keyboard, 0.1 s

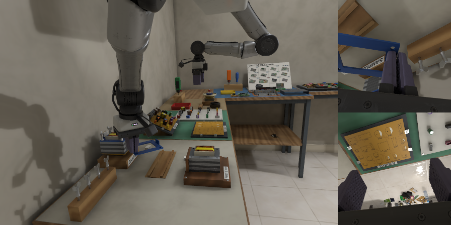R 153 125 1125, 0 100 0, 30 0 95, 94. L -132 252 589, -10 99 11, -86 -3 -50, 2. Base. Camera 379, -2 25 97, 100 7 0

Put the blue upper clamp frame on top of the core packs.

L> d22 w3 e5 x2
